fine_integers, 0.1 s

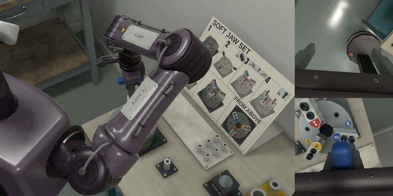R 459 -63 1049, 0 0 -100, 72 69 0, 19. L 496 347 1213, 0 0 -100, 0 -100 0, 110. Base. Camera -191 -500 1973, 55 31 -78, 51 -86 1
45901,-6255,104945,-12310,-28887,-2,1928,49571,34681,121339,31402,-8,-39,11000,0,0,0

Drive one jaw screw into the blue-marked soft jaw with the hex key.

45849,-6232,105022,-4851,-31036,-42,8,49522,34693,121358,31404,-8,-42,11000,2,4,1
